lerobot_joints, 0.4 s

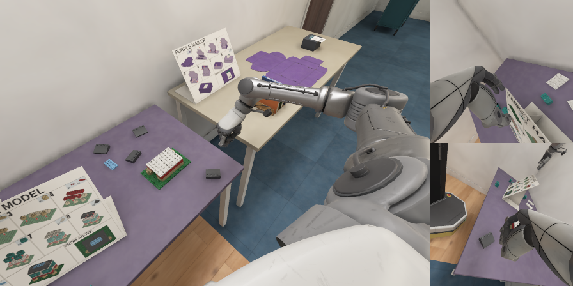R joints 31 68 -41 98 107 -66 -70, 541 -377 163, 0 0 -100, 0 100 0, 0, tips 25 67 94, 24 59 109, 6 44 69, -10 40 64. L joints 76 75 -79 95 -117 96 -63, 602 448 332, 0 0 -100, -16 -99 0, 58, tips 13 -14 133, 25 -88 135, 7 -88 135, -11 -43 72. Torso joints 822. Base. Camera 123 -42 778, 55 -36 -75, -54 -84 0
{"right_j1.pos": 30.7, "right_j2.pos": 68.3, "right_j3.pos": -40.6, "right_j4.pos": 97.6, "right_j5.pos": 106.9, "right_j6.pos": -66.4, "right_j7.pos": -70.1, "right_grip.pos": 0, "right_thumb_x.pos": 24.9, "right_thumb_y.pos": 66.7, "right_thumb_z.pos": 94.3, "right_index_x.pos": 23.9, "right_index_y.pos": 58.7, "right_index_z.pos": 109.2, "right_middle_x.pos": 5.6, "right_middle_y.pos": 43.6, "right_middle_z.pos": 69.0, "right_ring_x.pos": -10.5, "right_ring_y.pos": 40.3, "right_ring_z.pos": 63.6, "left_j1.pos": 75.6, "left_j2.pos": 75.4, "left_j3.pos": -78.6, "left_j4.pos": 94.9, "left_j5.pos": -116.9, "left_j6.pos": 96.4, "left_j7.pos": -63.1, "left_grip.pos": 56, "left_thumb_x.pos": 12.7, "left_thumb_y.pos": -14.2, "left_thumb_z.pos": 133.4, "left_index_x.pos": 25.5, "left_index_y.pos": -87.9, "left_index_z.pos": 135.1, "left_middle_x.pos": 6.8, "left_middle_y.pos": -88.3, "left_middle_z.pos": 135.1, "left_ring_x.pos": -11.0, "left_ring_y.pos": -43.4, "left_ring_z.pos": 71.7, "t1.pos": 822.1, "forward.pos": 0.0, "left.pos": 0.0, "turn_left.pos": 0.0}

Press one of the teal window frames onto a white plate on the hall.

{"right_j1.pos": 30.6, "right_j2.pos": 68.4, "right_j3.pos": -40.6, "right_j4.pos": 97.8, "right_j5.pos": 106.9, "right_j6.pos": -66.3, "right_j7.pos": -70.0, "right_grip.pos": 0, "right_thumb_x.pos": 23.8, "right_thumb_y.pos": 65.9, "right_thumb_z.pos": 101.2, "right_index_x.pos": 23.0, "right_index_y.pos": 50.6, "right_index_z.pos": 74.9, "right_middle_x.pos": 5.7, "right_middle_y.pos": 43.5, "right_middle_z.pos": 69.1, "right_ring_x.pos": -10.5, "right_ring_y.pos": 40.3, "right_ring_z.pos": 63.5, "left_j1.pos": 74.3, "left_j2.pos": 79.2, "left_j3.pos": -78.9, "left_j4.pos": 98.2, "left_j5.pos": -117.9, "left_j6.pos": 92.9, "left_j7.pos": -66.1, "left_grip.pos": 56, "left_thumb_x.pos": 12.5, "left_thumb_y.pos": -13.9, "left_thumb_z.pos": 133.4, "left_index_x.pos": 25.4, "left_index_y.pos": -88.0, "left_index_z.pos": 135.1, "left_middle_x.pos": 6.8, "left_middle_y.pos": -88.3, "left_middle_z.pos": 135.1, "left_ring_x.pos": -11.0, "left_ring_y.pos": -43.4, "left_ring_z.pos": 71.9, "t1.pos": 822.1, "forward.pos": -0.1, "left.pos": 0.0, "turn_left.pos": 0.0}
